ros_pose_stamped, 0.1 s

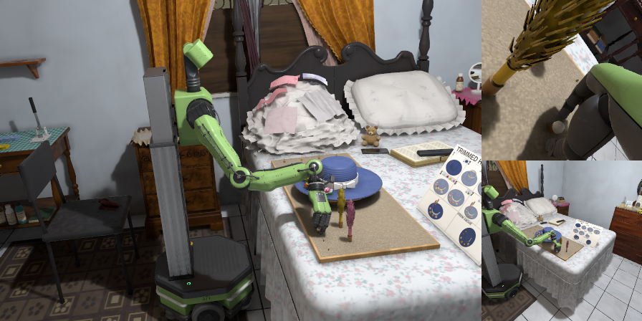R 460 -584 40, -22 -2 -98, 12 -99 0, 18, tips 15 24 124, 15 69 125, 7 44 74, -10 40 66. Base. Camera 60 -1944 872, 9 93 -36, 99 -12 -7
pose: {position: {x: 0.4597, y: -0.5836, z: 0.0395}, orientation: {x: 0.992, y: 0.057, z: -0.110, w: 0.006}}
gripper: {position: 0.0181}
thumb: {thumb_x: 0.0152, thumb_y: 0.0236, thumb_z: 0.1242}
index: {index_x: 0.0148, index_y: 0.0693, index_z: 0.1255}
middle: {middle_x: 0.0067, middle_y: 0.0440, middle_z: 0.0740}
ring: {ring_x: -0.0099, ring_y: 0.0401, ring_z: 0.0658}
base: {forward: 0.0000, left: 0.0000, turn_left: 0.000}

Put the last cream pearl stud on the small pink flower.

pose: {position: {x: 0.4622, y: -0.5844, z: 0.0395}, orientation: {x: 0.992, y: 0.066, z: -0.110, w: 0.006}}
gripper: {position: 0.0113}
thumb: {thumb_x: 0.0151, thumb_y: 0.0279, thumb_z: 0.1242}
index: {index_x: 0.0148, index_y: 0.0650, index_z: 0.1254}
middle: {middle_x: 0.0067, middle_y: 0.0440, middle_z: 0.0741}
ring: {ring_x: -0.0098, ring_y: 0.0399, ring_z: 0.0659}
